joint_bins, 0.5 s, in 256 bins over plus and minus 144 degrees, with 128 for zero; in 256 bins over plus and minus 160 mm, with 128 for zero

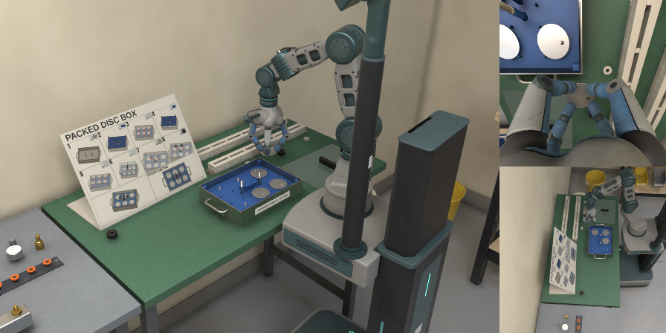R joints 64 -74 7 120 0 52 60, 446 -95 89, 1 0 -100, 64 -76 0, 37, tips 0 -28 156, 22 0 157, 0 28 156, -33 0 158. Torso joints 577. Base. Camera -651 1220 1022, 57 -64 -51, -74 -67 0

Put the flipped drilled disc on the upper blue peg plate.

120 121 125 131 126 127 135 34 128 128 128 128 128 128 128 128 128 128 128 128 128 128 128 128
